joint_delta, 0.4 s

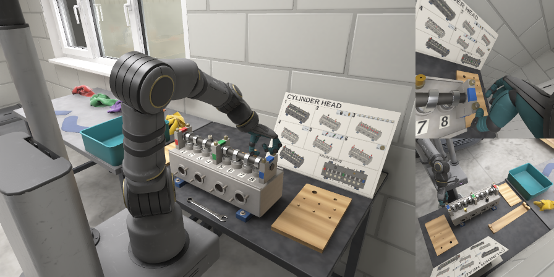R joints -50 -17 -47 131 -57 48 82, 413 -76 998, 0 0 -100, 70 -71 0, 16, tips 14 19 90, 14 60 91, 5 36 62. Torso joints 525. Base. Camera -247 -466 1433, 66 61 -44, 66 -75 -5

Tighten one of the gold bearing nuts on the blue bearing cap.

R486416451521492426292501t500500500i500500500m500500500 B500500500
